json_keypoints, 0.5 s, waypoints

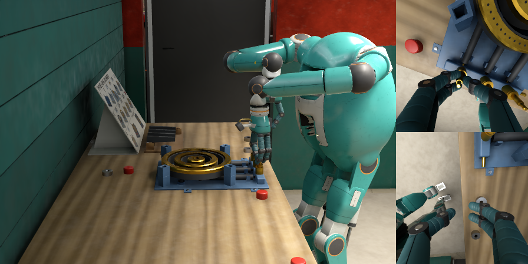R 344 58 115, 3 -2 -100, 94 -34 4, 24, tips 0 -21 146, 12 20 146, -12 19 147. L 506 298 78, -1 3 -100, -1 -100 -3, 0, tips 0 9 145, 12 -10 147, -12 -7 146. Base. Camera 1263 1697 628, -35 -89 -28, -93 36 0
{"right": {"points": [340.0, 60.4, 235.1, 323.5, 65.7, 114.4, 364.4, 50.7, 116.0], "thumb": [0.0, -20.8, 145.7], "index": [11.5, 20.3, 146.5], "middle": [-11.5, 19.5, 146.6]}, "left": {"points": [507.1, 293.8, 197.7, 506.0, 287.6, 77.4, 506.2, 308.0, 78.1], "thumb": [0.0, 9.2, 145.0], "index": [11.5, -9.9, 146.6], "middle": [-11.5, -6.8, 146.0]}, "base": [0.0, 0.0, 0.000]}

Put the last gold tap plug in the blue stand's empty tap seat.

{"right": {"points": [340.8, 60.5, 235.0, 323.4, 65.9, 114.3, 364.9, 50.7, 115.7], "thumb": [0.0, -20.5, 145.6], "index": [11.5, 20.2, 146.5], "middle": [-11.5, 19.8, 146.7]}, "left": {"points": [507.0, 294.5, 186.2, 506.0, 287.7, 66.0, 506.2, 307.7, 66.5], "thumb": [0.0, 5.6, 143.5], "index": [11.5, -4.0, 144.6], "middle": [-11.5, -6.0, 145.7]}, "base": [0.2, 0.0, 0.000]}
